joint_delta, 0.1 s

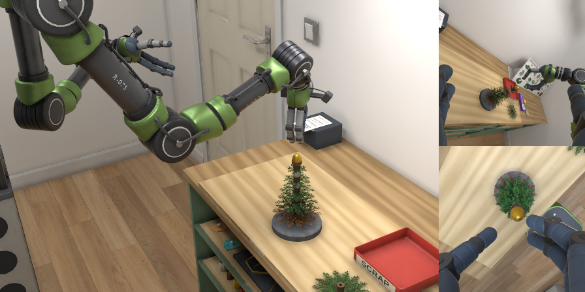R joints -7 24 86 24 -78 144, 650 -105 299, 0 0 -100, -70 -71 0, 34, tips 0 -26 145, 12 25 147, -12 25 147. L joints 49 -12 113 113 -102 67, 448 288 428, 81 -54 -22, -19 -61 77, 126, tips 0 75 145, 12 -74 147, -12 -74 147. Torso joints 827. Base. Camera -57 -1266 1005, 34 81 -48, 91 -41 -6

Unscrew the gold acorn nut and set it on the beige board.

R491485508448538582501t500500501i500500500m500500500 B500500500
